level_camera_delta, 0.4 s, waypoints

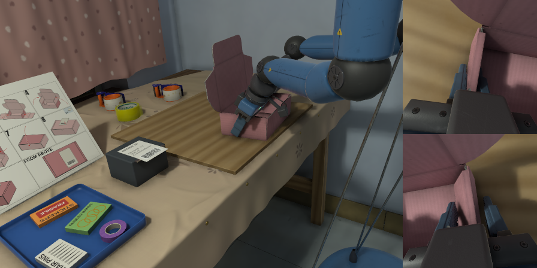R 183 387 1084, -46 86 21, 51 6 86, 46. L 70 401 898, -43 86 26, 52 0 85, 13. Base. Camera 434, -4 41 91, 99 11 0

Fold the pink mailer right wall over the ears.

R503508505507503498499 L499501500501500502491 B500500500
